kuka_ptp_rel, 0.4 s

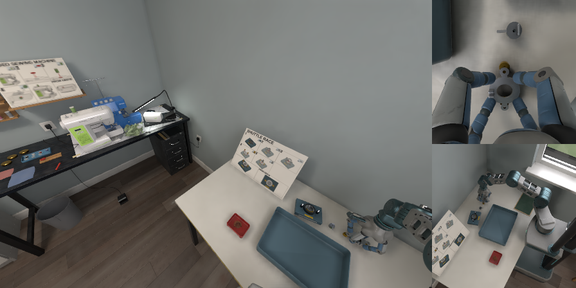R joints 53 -55 63 64 0 53 34, 660 -113 777, 0 0 -100, 85 -53 0, 53, tips 0 -34 157, 36 0 157, 0 38 157, -36 0 157. Torso joints 581. Base. Camera 4 221 1566, 58 53 -62, 67 -74 0

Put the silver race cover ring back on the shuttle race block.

PTP_REL {A1 -0.85, A2 -1.68, A3 -4.24, A4 1.86, A5 -0.01, A6 2.38, A7 2.54}
GRIP(38.0)
